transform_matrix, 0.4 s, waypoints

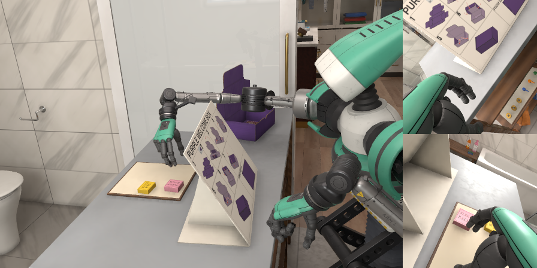R 613 -276 78, -22 13 -97, 48 88 1, 67, tips 15 6 125, 24 88 125, 6 88 126, -10 40 66, -21 39 60. L 395 267 100, -1 1 -100, -70 71 2, 40, tips 15 -19 125, 24 -74 125, 7 -74 125, -10 -40 66, -21 -39 59. Base. Camera 653 927 645, -10 -92 -38, -99 14 -8
right matrix: -0.851 0.477 -0.219 0.613 0.461 0.879 0.125 -0.276 0.252 0.005 -0.968 0.078; gripper: 0.067; thumb: 0.015 0.006 0.125; index: 0.024 0.088 0.125; middle: 0.006 0.088 0.126; ring: -0.010 0.040 0.066; little: -0.021 0.039 0.060
left matrix: -0.711 -0.703 -0.013 0.395 -0.703 0.711 0.013 0.267 0.000 0.018 -1.000 0.100; gripper: 0.040; thumb: 0.015 -0.019 0.125; index: 0.024 -0.074 0.125; middle: 0.007 -0.074 0.125; ring: -0.010 -0.040 0.066; little: -0.021 -0.039 0.059
base: 0.000 0.000 0.000

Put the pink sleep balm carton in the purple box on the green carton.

right matrix: -0.875 0.432 -0.218 0.636 0.418 0.902 0.108 -0.191 0.243 0.004 -0.970 0.060; thumb: 0.015 0.005 0.125
left matrix: -0.711 -0.703 -0.014 0.394 -0.703 0.711 0.012 0.267 0.002 0.018 -1.000 0.100
